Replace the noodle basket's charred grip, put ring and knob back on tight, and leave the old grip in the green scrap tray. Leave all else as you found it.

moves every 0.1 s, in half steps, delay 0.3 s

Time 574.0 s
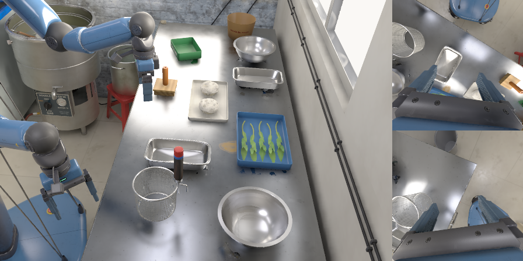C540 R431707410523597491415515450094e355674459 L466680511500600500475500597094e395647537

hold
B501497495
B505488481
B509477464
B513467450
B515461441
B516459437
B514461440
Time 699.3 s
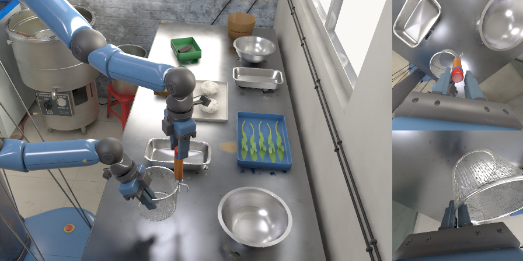C540 R479729431549587493522495597010e371674428 L497686444500600500574500433035e431630490

L500500500500394500500
L500500500500394500500
L500498500500394500500
L500500500500394500500
L500500500500396500500
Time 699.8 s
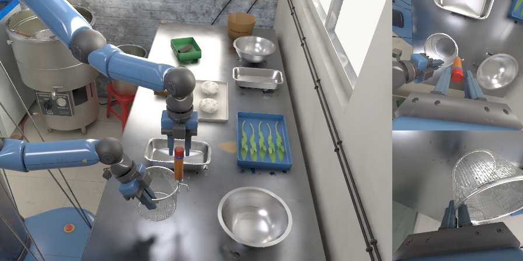C540 R479729431549587493522495597010e371674428 L497686444500600500596500529035e431630490

L500500500500394500500
L500498500500394500500
L500500500500394500500
L500500500498394500500
L500500500498394500500
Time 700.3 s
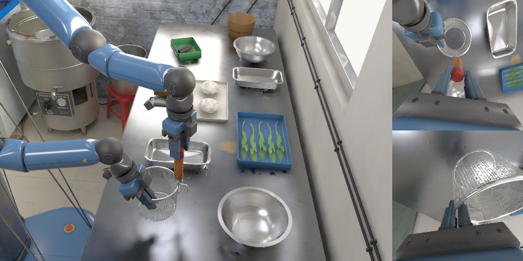C540 R479729431549587493522495597010e371674428 L497686444500600500536500593035e431629490

L498500500500394500500
L500498500500394500500
L500498500500394500500
L500500500500394500500
L500500500500394500500
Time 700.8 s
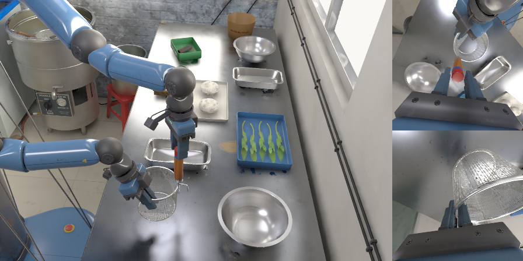C540 R479729431549587493522495597010e371674428 L497686444500600500439500580035e431630490

L500500500500394500500
L500500500500394500500
L500500500500394500500
L500498500500402500466
L500498500500438500500
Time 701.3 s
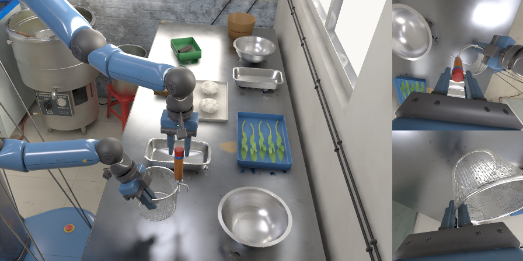C540 R479729431549587493522495597010e371674428 L497686444500600500400500490035e431629490

L500500500500474498500
L500500500500492498500
hold
hold
hold
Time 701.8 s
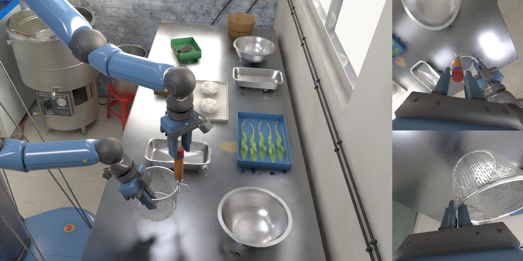C540 R479729431549587493522495597010e371674428 L497686444501600500424501435029e431630490

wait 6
L500498500500546500500
L500498500500592500500
L500498500500606500500
L500498500500606500500
L500498500500606500500
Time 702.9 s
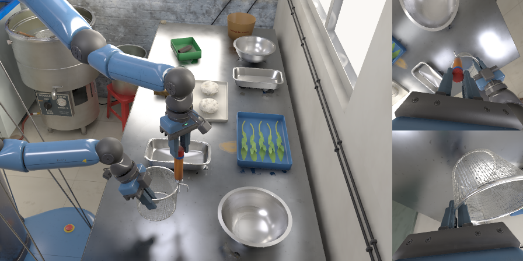C540 R479729431549587493522495597010e371674428 L497686444501600500406501465026e431630490

L500498500502608500500
L500498500502608500500
L502498500500606500500
L500498500500606500500
L500498500500606500500
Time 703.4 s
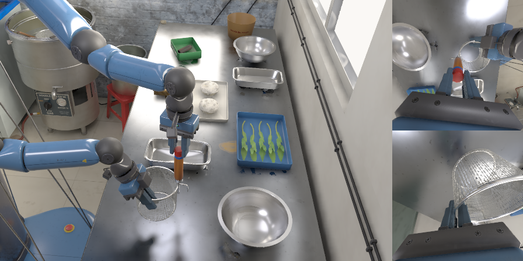C540 R479729431549587493522495597010e371674428 L497686444501600500416501554026e431630490

L500498500502608500500
L500498500502608500500
L500498502502606500500
L500498502502608500500
L500498500502608500500
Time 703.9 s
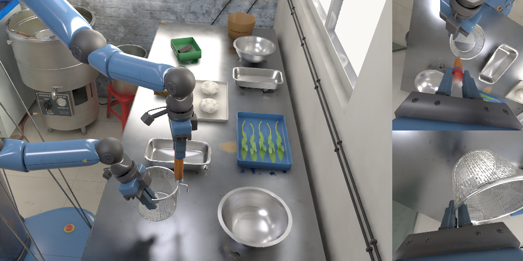C540 R479729431549587493522495597010e371674428 L497686444500600500512500599026e431630490

L500498500502606500500
L500498500502608500500
L500498500500608498500
L500498500500606498500
L500498500500606498500
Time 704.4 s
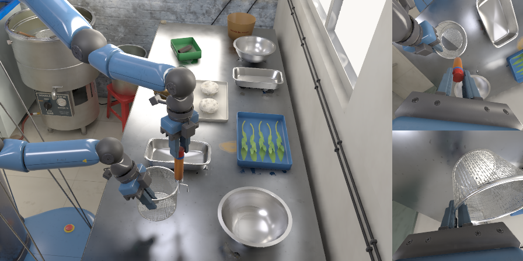C540 R479729431549587493522495597010e371674428 L497686444500600500587500550026e432629490

L500498500500608500500
L500498500500608500500
L500498500500610498500
L500498500500610498500
L500500500500610500500
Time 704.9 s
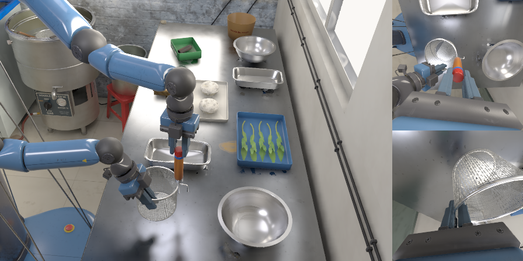C540 R479729431549587493522496597010e371674428 L497686444500600500583500444026e432629490

L500500500500612500500
L500500502502612500500
L500500502502602500500
L498500502500564500500
hold
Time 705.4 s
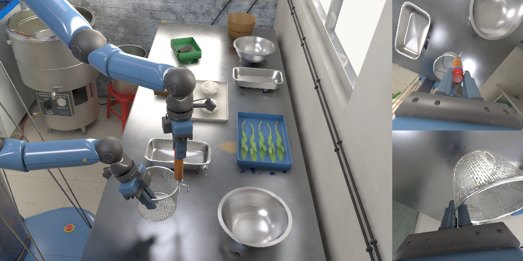C540 R479729431549587492523496597010e371674428 L497686444500600500505500400027e431629490

hold
hold
R500502498498498500526 L500500500500504502517
hold
hold
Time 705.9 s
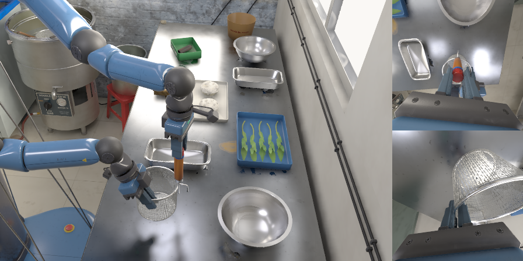C540 R479729431550587492523496597010e370674428 L497686444501600500468500405026e431630490

hold
R500498500500498500500
hold
R492484502 L498488500
R478460503 L500468500
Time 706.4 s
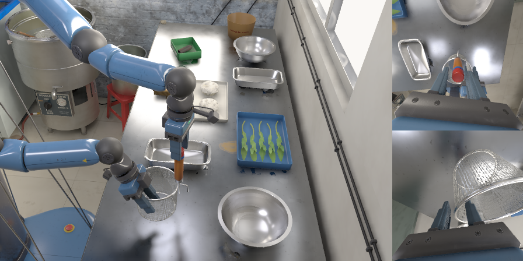C540 R479729431549587492522497598036e370674428 L497686444500600500466500406043e431629490

R462444500 L494458506498494496500
R450440493 L481458517492484492500
R441440487498498502500 L470466530487478489500
R429444478498496504500 L460480542485474487500
R420450469498496504500 L451496551483472487500
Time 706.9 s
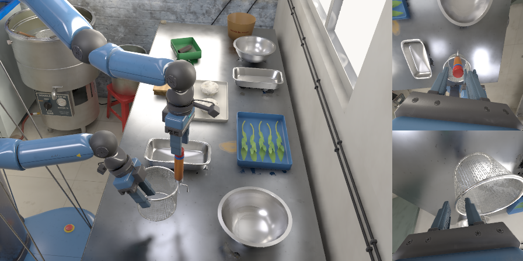C540 R471719431549587492521496598036e363675427 L496678445503600497471498404043e429635492

R418460461498496506500 L447502555483472485500
R421468457498496506500 L447502555483472485500
R432476460498496504500 L451502553483472487500
R442480467498496504500 L455502551483472489500
R456486474 L460502542485476491500
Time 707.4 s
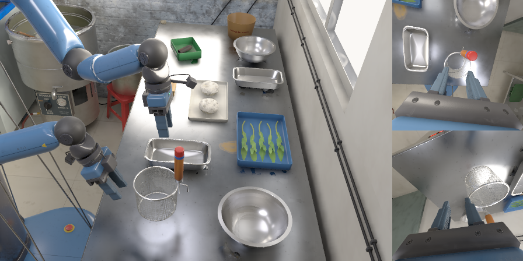C540 R450706422546589493517499598036e346673427 L483675459520597484495484401043e412657506

R471490482498498502500 L468502534489482491500
R483494489 L477502525494488494500
L485500519496492496500
L492500508498494498500
L498500502
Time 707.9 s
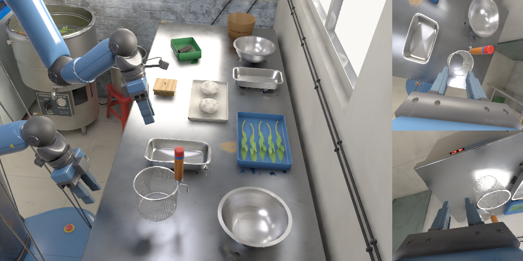C540 R439702416544589493515500599036e337671430 L473676469532592477512473405043e397667517

L502500500500500500500
hold
hold
hold
hold
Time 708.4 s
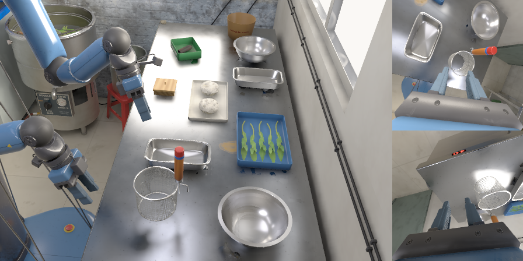C540 R439702415544589493515500599036e337671430 L472676471534591477515471405043e396668518

hold
hold
hold
hold
hold
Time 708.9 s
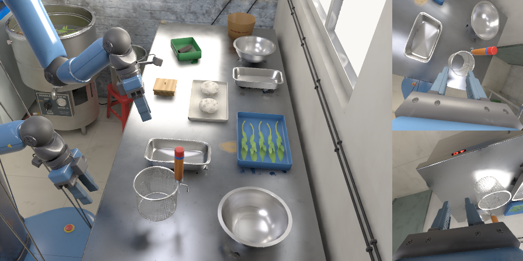C540 R439702416544589493515500599036e337671430 L472676471534591477515471405043e396668518

hold
hold
hold
hold
hold
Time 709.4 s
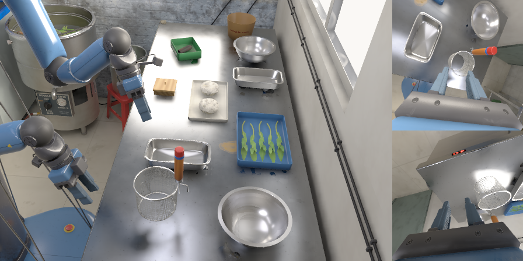C540 R439702416544589493515500599036e337671430 L472676471534591477515471405043e396668518

done
